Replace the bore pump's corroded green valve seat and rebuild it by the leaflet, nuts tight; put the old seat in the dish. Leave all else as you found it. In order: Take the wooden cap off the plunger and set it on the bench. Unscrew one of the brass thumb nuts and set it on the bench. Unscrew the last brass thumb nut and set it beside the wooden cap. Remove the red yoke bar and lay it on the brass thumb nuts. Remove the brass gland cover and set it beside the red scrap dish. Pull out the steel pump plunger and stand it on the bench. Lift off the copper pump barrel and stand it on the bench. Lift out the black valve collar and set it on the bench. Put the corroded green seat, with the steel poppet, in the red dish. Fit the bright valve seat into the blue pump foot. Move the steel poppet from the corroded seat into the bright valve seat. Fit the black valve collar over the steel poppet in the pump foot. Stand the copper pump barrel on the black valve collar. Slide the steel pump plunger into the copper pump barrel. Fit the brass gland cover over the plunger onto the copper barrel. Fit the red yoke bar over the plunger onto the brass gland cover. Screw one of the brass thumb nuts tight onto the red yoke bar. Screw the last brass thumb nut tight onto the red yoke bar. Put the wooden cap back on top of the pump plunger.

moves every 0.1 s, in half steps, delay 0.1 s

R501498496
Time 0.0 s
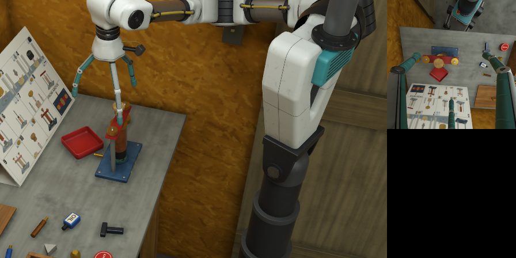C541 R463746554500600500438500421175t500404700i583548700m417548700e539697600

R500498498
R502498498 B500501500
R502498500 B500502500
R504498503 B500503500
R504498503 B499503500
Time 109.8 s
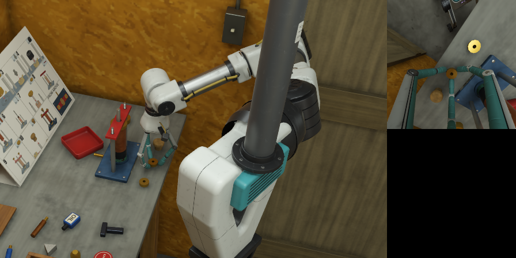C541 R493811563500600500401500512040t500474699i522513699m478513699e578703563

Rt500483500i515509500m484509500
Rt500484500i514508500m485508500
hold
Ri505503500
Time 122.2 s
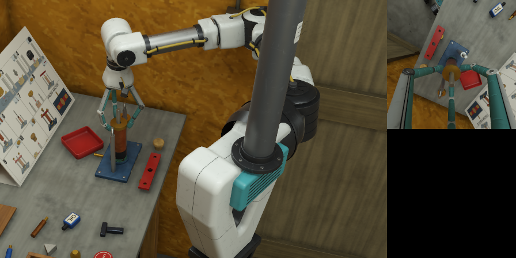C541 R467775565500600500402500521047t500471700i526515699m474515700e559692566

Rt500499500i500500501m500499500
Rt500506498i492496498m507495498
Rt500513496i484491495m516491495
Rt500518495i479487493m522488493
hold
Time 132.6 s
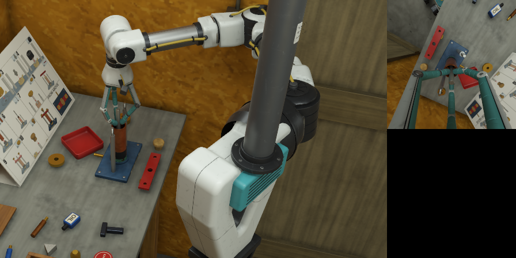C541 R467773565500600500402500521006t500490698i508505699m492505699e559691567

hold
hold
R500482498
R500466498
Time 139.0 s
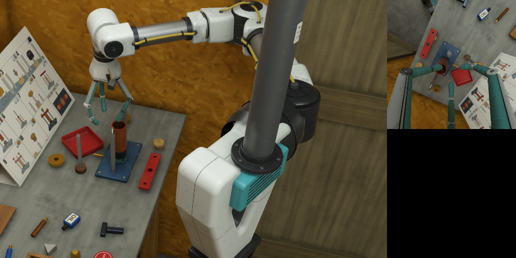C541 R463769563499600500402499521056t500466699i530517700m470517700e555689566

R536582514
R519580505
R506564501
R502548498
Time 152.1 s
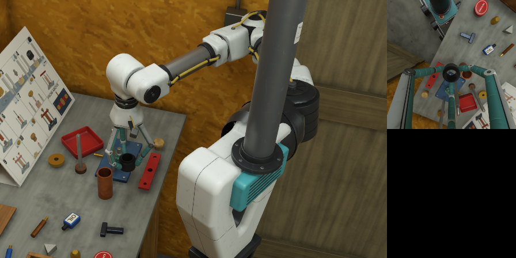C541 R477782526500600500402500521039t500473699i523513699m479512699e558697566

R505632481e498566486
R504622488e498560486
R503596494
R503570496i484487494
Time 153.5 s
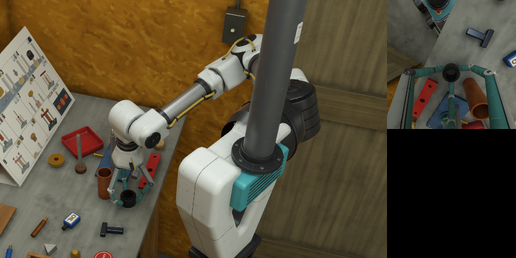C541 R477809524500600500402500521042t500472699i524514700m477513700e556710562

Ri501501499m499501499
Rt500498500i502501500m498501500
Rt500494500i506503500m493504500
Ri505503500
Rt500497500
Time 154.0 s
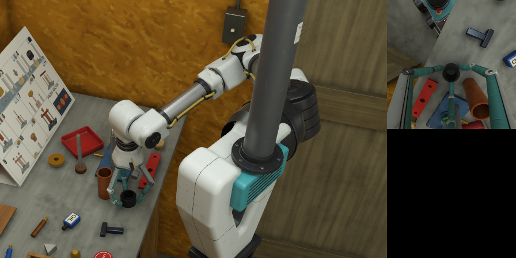C541 R477809524500600500402500521053t500466699i529516700m472516700e556710562

hold
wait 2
R501490496
R501478496
R500458498
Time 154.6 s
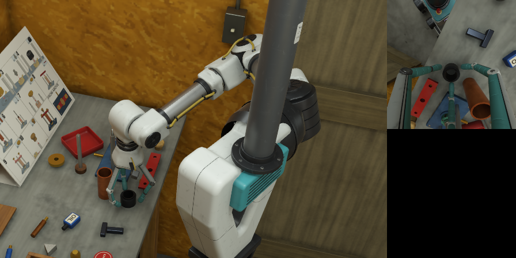C541 R477808524500600500402500521058t500465699i531517700m470518700e556710562

R500434498
R498408502
R497384508e512440516
R496370516e514430516
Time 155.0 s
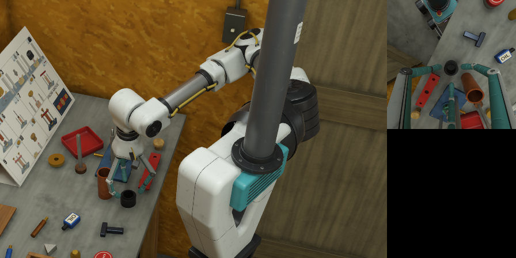C541 R477793525499600500402499521058t500465699i531517700m470518699e558704564

R495362521e514428514
R491362533e516428513
R489366547e517428511
R482380562
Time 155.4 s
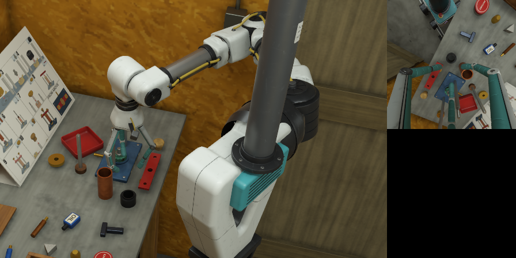C541 R476773530499600500402499521058t500465699i531517700m470518699e560692566

R478398578
R474428593
R471462609
R470496615
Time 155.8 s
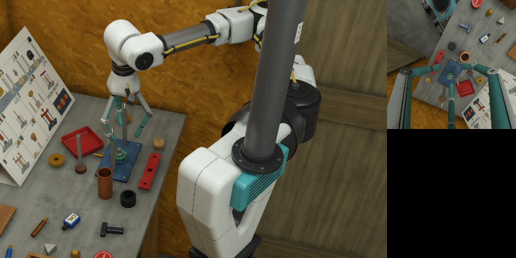C541 R472760548500600500402500521058t500465699i531517700m470518699e561685567

R471528613
R475556595
R482578568
R490600541e488536496
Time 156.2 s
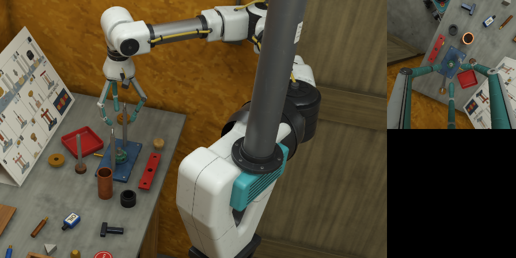C541 R468768562500600499402501521058t500465699i531517700m470518699e559688567

R495618517
R499630506
R500636498
R500628498
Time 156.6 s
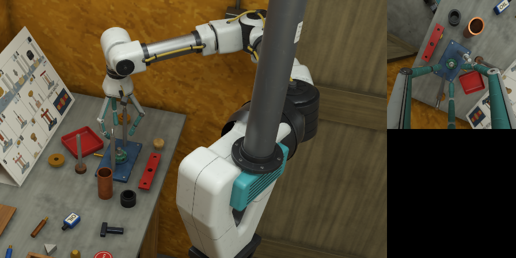C541 R467788565501600499402501521058t500465699i531517700m470518699e557696566

R502612498
R501586496
R501560496e493526493
R500536498e494510497
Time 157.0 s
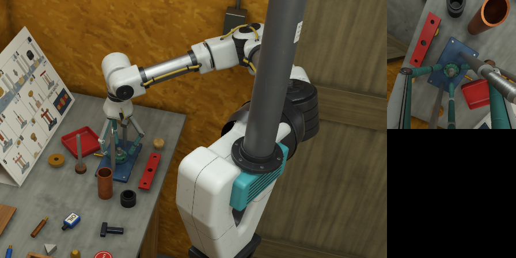C541 R467804565500600500402500521058t500465699i531517700m470518699e555704564

Re500506498
R500504498
hold
hold
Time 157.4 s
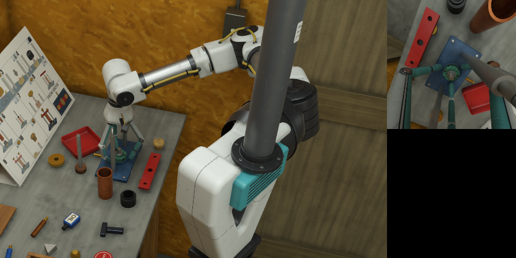C541 R467807565500600500402500521058t500465699i531517700m470518699e555705564

hold
Rt500504500i495498500m504497500
hold
Rt500504500i495498500m504497500
Rt500504500i495497500m504498500
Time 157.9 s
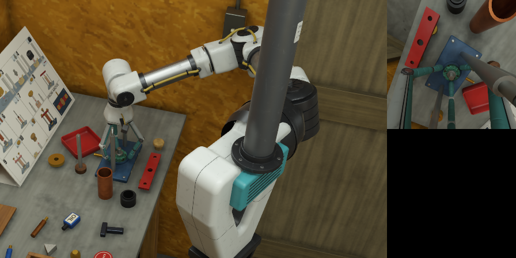C541 R467807565500600500402500521048t500469699i526515700m474515700e555705564

Rt500504500i495497500m504498500
Rt500504500i495497500m504498500
Rt500504501i500500499m501500500
Rt500505499i492495497m508496498
Rt500511497i483490495m516491495
Rt500516494i477486492m522487492
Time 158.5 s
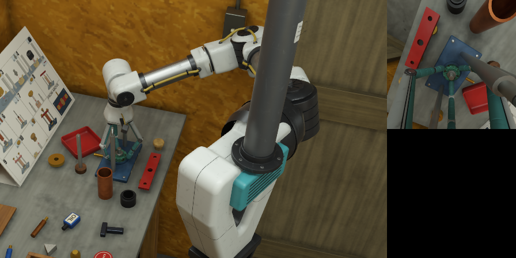C541 R467807565500600500402500521040t500473699i523513699m477513699e555705564

hold
hold
Rt500515496
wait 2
R501482496
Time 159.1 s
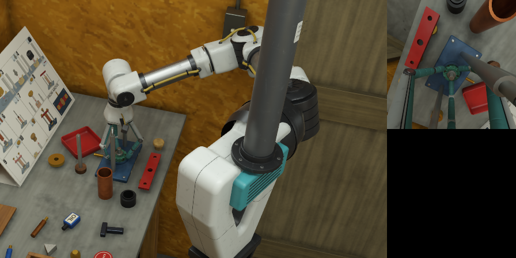C541 R467807565500600500402500521039t500474698i522514699m478513699e555705564

R499468496
R492450501502506500500
R479444507502512500500
R454450521500526500500
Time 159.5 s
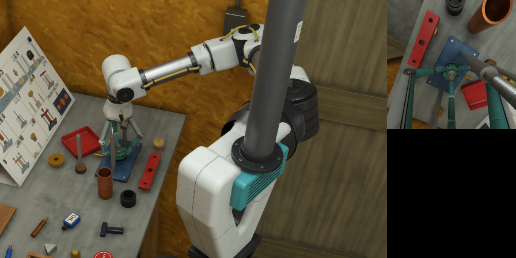C541 R466800566500600501403499525039t500474698i523513699m478513699e555703564

R428464534500542500500e432492492
R402478546500556500500e406502482
R387490551500564500500e387508471
R389496552500564500500e380508463
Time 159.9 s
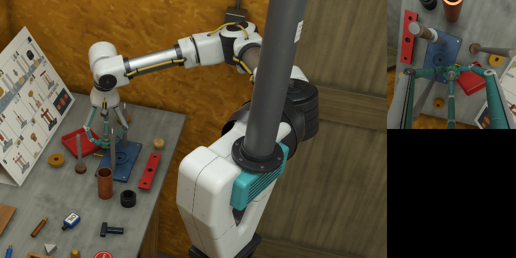C541 R452797573500600500413500549039t500474698i523513699m478513699e541702562

R400502547502560500500
R426510535502544500500
R452518521502530500500
R478516509
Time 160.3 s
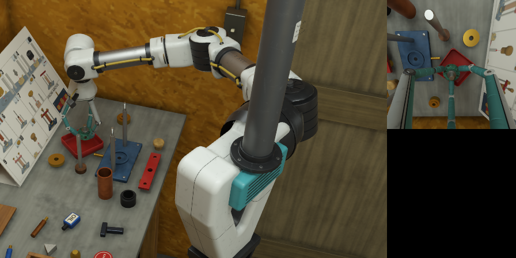C541 R438800580501600499431501572039t500474698i523513699m478513699e525704556

hold
hold
R500496498502500502500
hold
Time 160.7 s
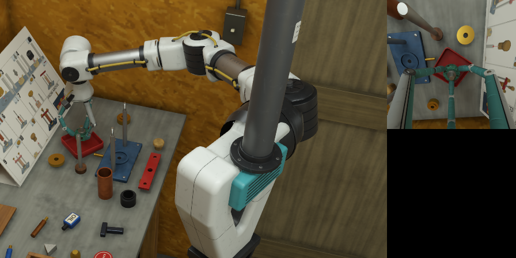C541 R437801580500600500432500573039t500474698i523513699m478513699e524705555

hold
hold
R501510494
R499524492
R499536492
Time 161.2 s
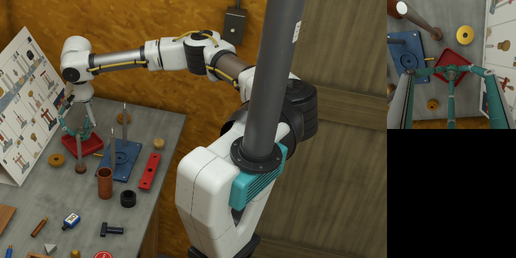C541 R437803580500600500432500573039t500474698i523513699m478513699e524706555

R501536494
R501530496
R501520496
hold
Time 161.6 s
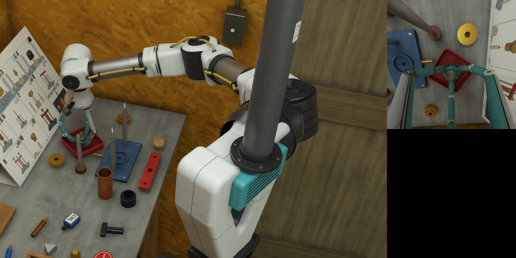C541 R437808580500600500432500573039t500474698i523513699m478513699e522709553

hold
hold
hold
R502498498t500507498i489494497m511494497
Rt500501500i500500501m500500501
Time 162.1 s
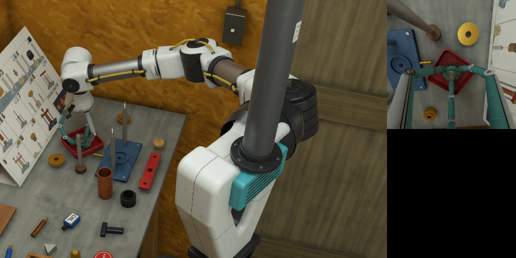C541 R437810580500600500432500573040t500473698i523513699m478513699e522710553

R501496496t500499500i501500500m499500500
R501496496t500499500i501501500m499501500
Rt500498499i501501499m498501499
Rt500498500i502501500
Rt500497500m498501500
Rt500498501i503502500m497502500
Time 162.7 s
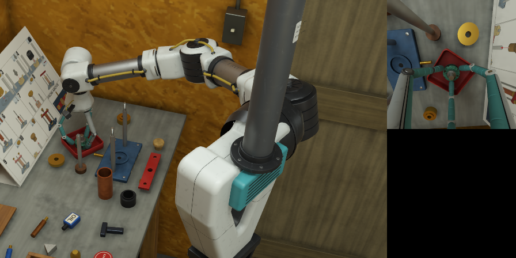C541 R437809580500600500432500573047t500469698i526515700m475515699e522710553

hold
Rt500499501
R500490498
R502480498
R504464501
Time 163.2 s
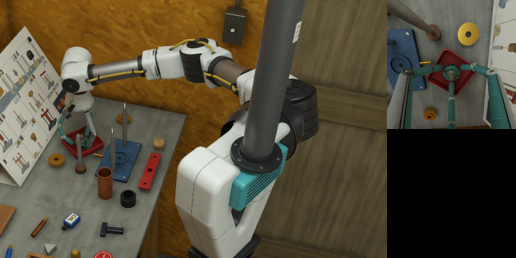C541 R437809580500600500432500573052t500467700i528517700m472516699e522709553

R508450503500496500500
R518440515500490500500e521468519
R535436536500478500500e530460527
R554444559500468500500e542466529
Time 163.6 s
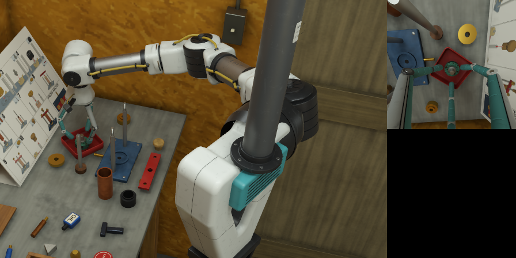C541 R440800583500600500429499570053t500467700i528517700m472516699e526704556

R569462575500458500500e548474528
R580478585500454498500
R585488592500450498500
R585496592500450498500
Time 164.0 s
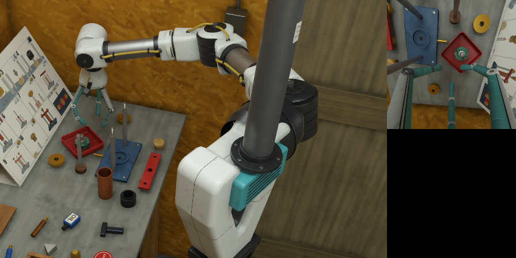C541 R452796596500600500413500550053t500467700i528517700m472516699e535701561

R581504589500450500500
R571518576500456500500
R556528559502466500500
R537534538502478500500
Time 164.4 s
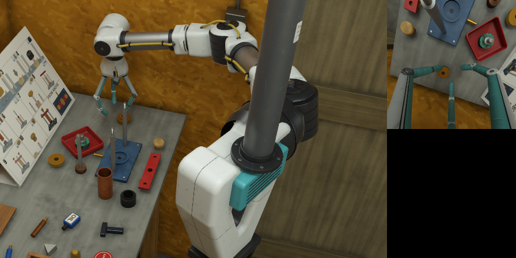C541 R463797608500600500404500529053t500467700i528517700m472516699e541702562

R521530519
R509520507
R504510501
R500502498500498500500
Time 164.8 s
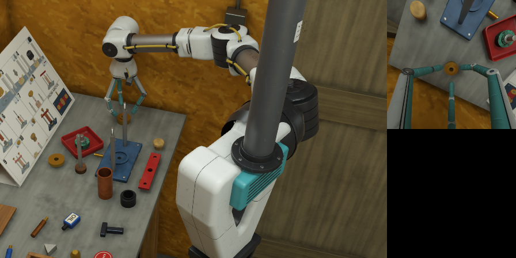C541 R467802612500600500402500522053t500467700i528517700m472516699e541704561

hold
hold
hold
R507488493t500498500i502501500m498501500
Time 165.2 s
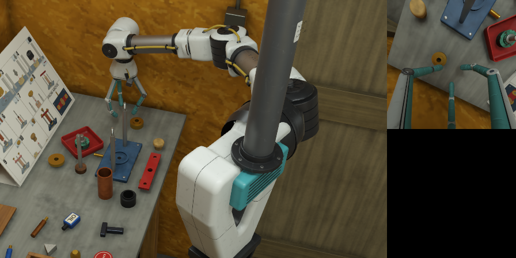C541 R467803613500600500402500521053t500467700i528517700m472516699e540704561

R516478490t500497500m497501500
R533474485i502501500e544480515
R548478479
R554494476
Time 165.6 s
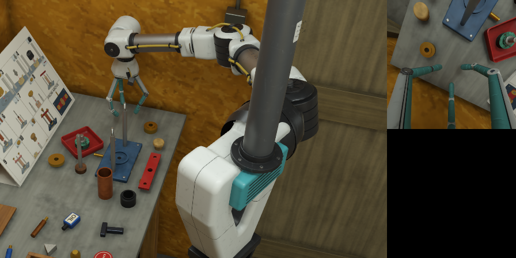C541 R469800611500600500402500521058t500465699i530518699m469517699e547701563

R550506477
R535516481
R522516487
R509512491
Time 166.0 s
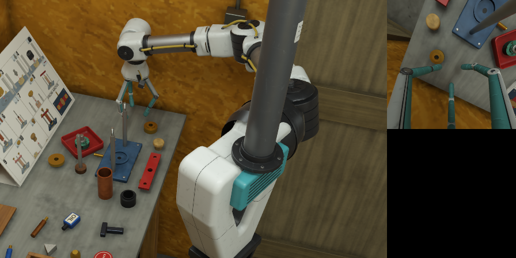C541 R477802608499600500402499521058t500465699i530518699m469517699e555701565

hold
hold
hold
R507486495
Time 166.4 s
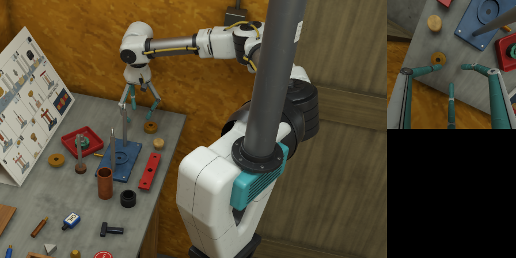C541 R478803608500600500402500521058t500465699i530518699m469517699e555702564

R515478492
R535474485
R550480477
R558492477
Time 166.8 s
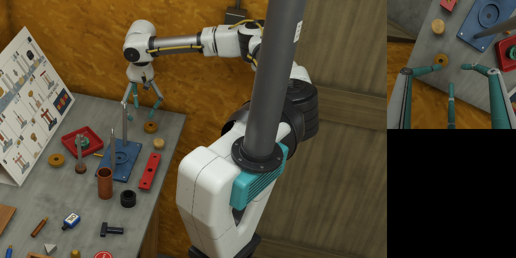C541 R482800606499600500402499521058t500465699i530518699m469517699e561700565

R554506478
R537514483
R522518487
hold
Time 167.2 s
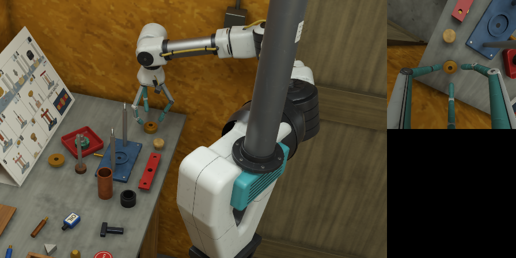C541 R489802604499600500402499521058t500465699i530518699m469517699e568700565

hold
hold
hold
R500506498
R500518498
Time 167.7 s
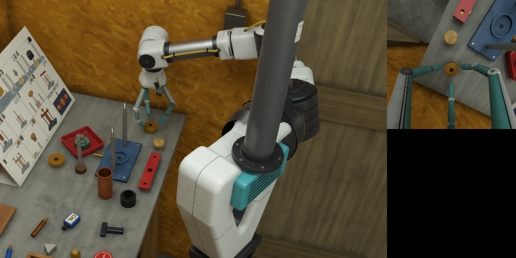C541 R489803603500600500402500521058t500465699i530518699m469517699e569700565

R500528498
R500532498
R501530496
R501524496
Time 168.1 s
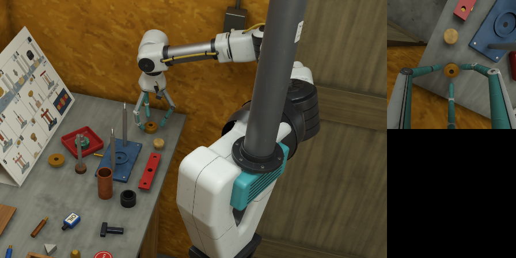C541 R489808603500600500402500521058t500465699i530518699m469517699e567703564

Re490500500
hold
hold
R501498496
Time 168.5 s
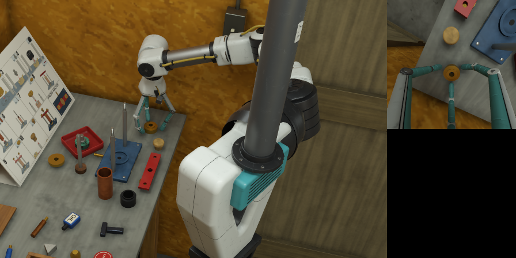C541 R489810603500600500402500521058t500465699i530518699m469517699e566703565

hold
hold
Rt500505500i496497500m504498500
hold
Rt500505500i496497500
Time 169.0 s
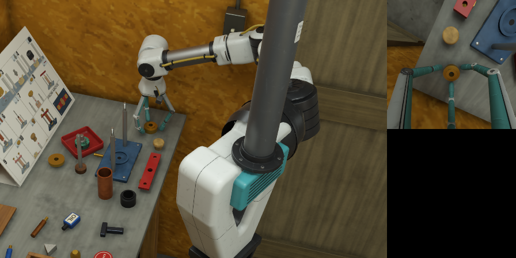C541 R489810603500600500402500521051t500469700i527516700m472516699e566703565

Rt500505500i496498500m504498500
Rt500505500i496498500
Rt500505500i496498500m504498500
Rt500500499i499500500m503498501
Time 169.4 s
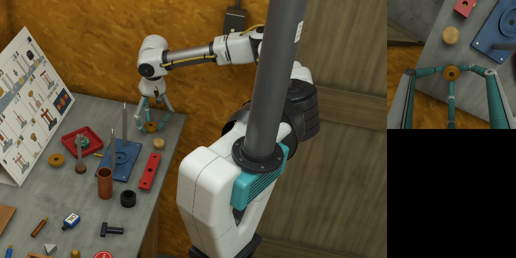C541 R489810603500600500402500521043t500473699i524514700m476514700e566703565

Rt500499500m500500501
Rt500507498i492495497m507496498
Rt500514497i484490495m515491495
Rt500519495i478487493m521488493
Rm520488493
Rt500517495
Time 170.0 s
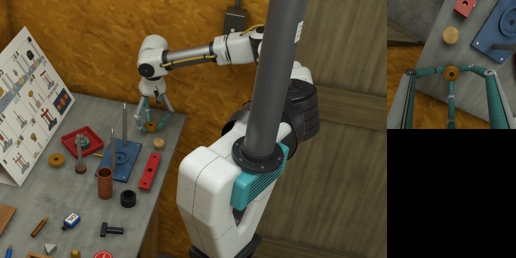C541 R489811603500600500402500521039t500475699i522513699m477513699e566703565

Rt500514496i482489494m517490494
Rt500511498i485491496m514492496
Rt500513497i483490495m516491495
Rt500515496i481489494m518489494
Rt500511497i485491496m514492496
R500494498
R500486498
R501472496i485491495
R501448496
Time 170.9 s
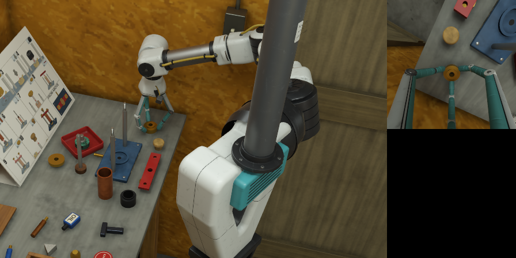C541 R489809603500600500402500521039t500475699i523514699m477514699e567702565

R499426496
R497396493t500512497i483491495m515491495
R496376489500500498500t500514496i481489494m517490494
R493360483t500516496i479488493m519489494
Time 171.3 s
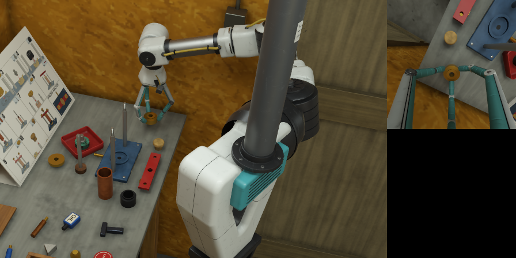C541 R489795603499600500402499521039t500475699i522514699m477514699e570697566

R490356474t500516495i478487492m520488493
R483356463e507452505
R477360452e503448505
R467372436
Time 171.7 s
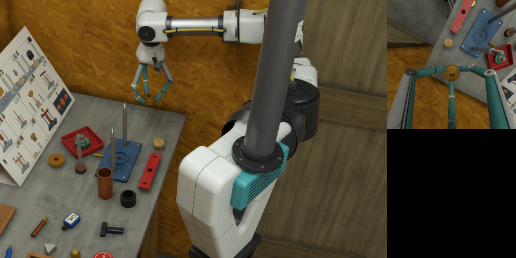C541 R487772598500600501402500521038t500476699i522514699m477514699e573689566

R459388423
R451416408
R445448396
R441484386
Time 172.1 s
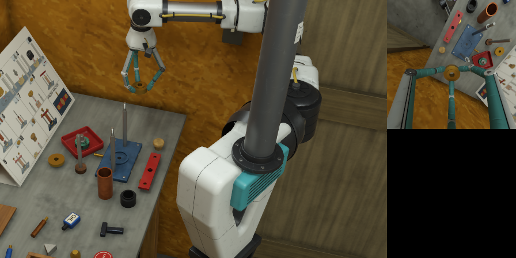C541 R478757583500600501402500521038t500476699i522514699m477514699e569684567

R439512383
R445540395e452516499
R456564414
R472590443
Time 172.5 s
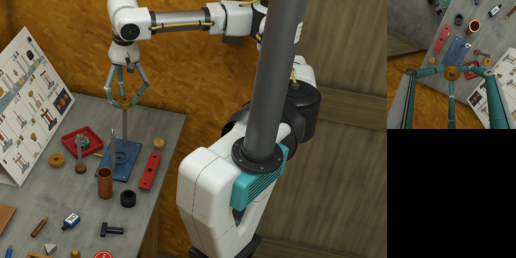C541 R469763568501600501402500521038t500476699i522514699m477514699e561686567

R487612468
R496628485
R501634494
R501630496e491554491
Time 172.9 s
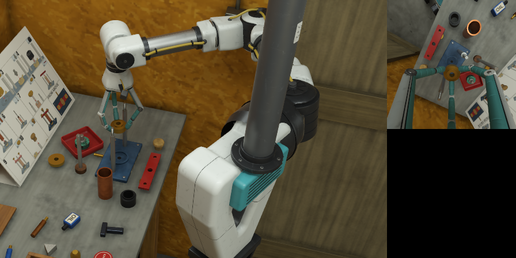C541 R467786565501600500402501521038t500476699i522514699m477514699e558695566

R502618498e489548490
R500594498e491538491
R503566496e495530493
R501536496e499518496
